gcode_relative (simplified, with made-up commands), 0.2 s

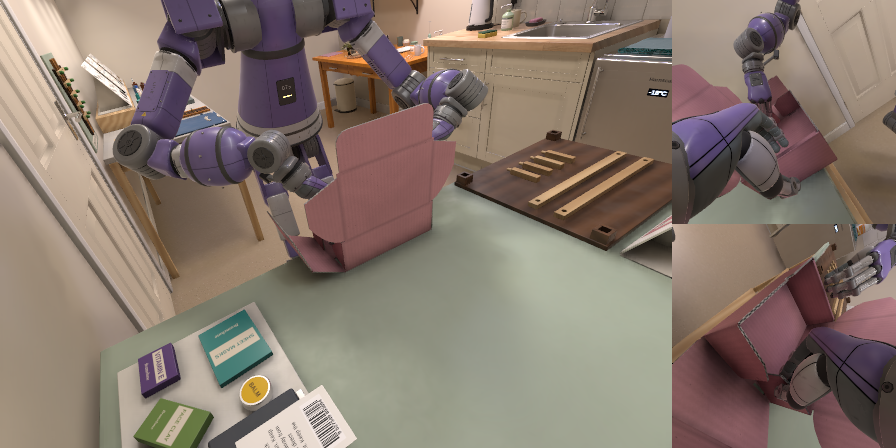R 469 -87 836, 50 -15 -86, -2 98 -18, 0, tips 14 38 123, 20 52 124, 4 50 124, -12 47 120. L 408 158 874, 1 -22 -98, -5 97 -22, 46, tips 15 -16 124, 21 -78 125, 4 -78 126, -13 -78 121. Base. Camera 1016 -284 1261, -78 29 -56, 43 89 -14

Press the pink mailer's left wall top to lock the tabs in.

T1 M100 (ring) -0.3 -1.3 -1.2
T2 G91 G1 X-0.3 Y0.0 Z9.4
